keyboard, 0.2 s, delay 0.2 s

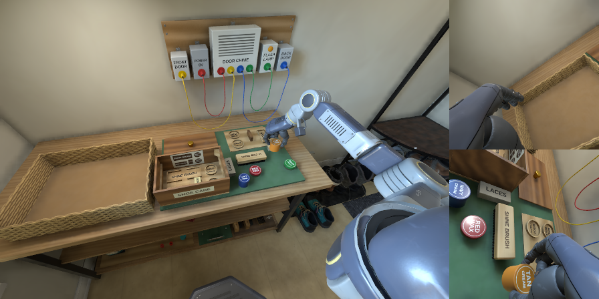R 212 501 516, 21 98 6, -91 17 37, 24, tips 15 19 124, 15 73 125, 6 44 65, -10 40 58, -21 40 53. L -497 233 224, 0 100 0, 29 0 -96, 96, tips 15 12 123, 21 -106 124, 4 -106 125, -13 -107 122, -28 -104 102. Base. Head -17 46. Camera 607, 0 72 69, 100 0 0

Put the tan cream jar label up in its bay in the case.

R> a41 r12 s23 e1 x15 middle 0 1 -1
